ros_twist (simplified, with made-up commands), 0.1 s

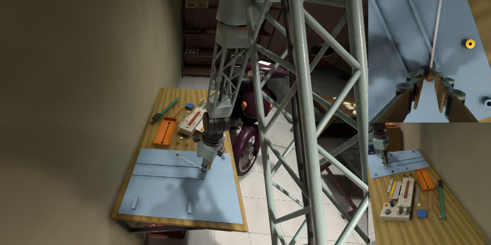R 484 132 47, 0 0 -100, 87 -50 0, 25. Camera 64 217 760, 73 6 -68, 9 -100 0

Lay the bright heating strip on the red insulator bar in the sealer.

twist: {linear: {x: 0.000, y: 0.002, z: -0.011}, angular: {x: 0.00, y: 0.00, z: 0.00}}
gripper: {position: 0.025}
